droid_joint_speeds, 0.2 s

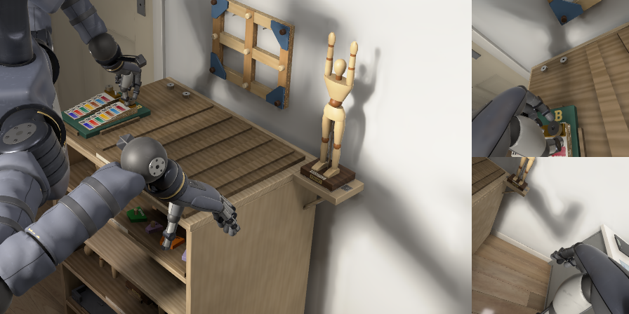R joints 107 108 -83 137 -83 74 -169, 341 -360 257, 0 0 -100, 94 34 0, 96, tips 15 -12 123, 21 106 124, 4 106 125, -13 107 122, -28 104 102. L joints -2 123 -46 132 30 -45 129, 323 517 76, 0 0 -100, -60 -80 0, 14, tips 15 -26 125, 15 -67 125, 7 -43 74, -10 -41 66, -22 -40 59. Torso joints 643. Base. Camera 126 -1453 1109, 21 82 -53, 97 -23 4

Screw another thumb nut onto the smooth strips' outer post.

[0.00, 0.00, 0.00, 0.00, 0.00, 0.00, 0.00, 0.00, 0.000, 0.000, 0.000, 0.000, 0.000, 0.000, 0.000, 0.000, 0.000, 0.000, 0.000, 0.000, 0.000, 0.000, 0.000, 0.00, 0.00, 0.00, 0.00, 0.00, 0.00, 0.00, 0.94, -0.001, -0.031, 0.000, 0.000, 0.039, 0.000, 0.000, 0.000, 0.000, 0.000, 0.000, 0.000, 0.000, 0.000, 0.000, 0.000, 0.000, 0.000, 0.00]
